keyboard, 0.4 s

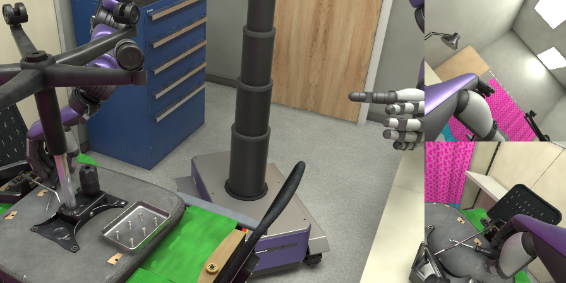R -465 844 1186, -2 100 -8, -99 -1 12, 46, tips 26 46 218, 37 118 220, 7 118 219, -22 119 213, -47 121 191. L 424 525 1064, -99 -10 -11, -13 24 96, 168, tips 26 18 216, 37 -182 218, 7 -183 219, -22 -184 213, -49 -181 180. Camera 1605, 1 52 86, 100 -2 0

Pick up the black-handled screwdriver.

R> a1 f5
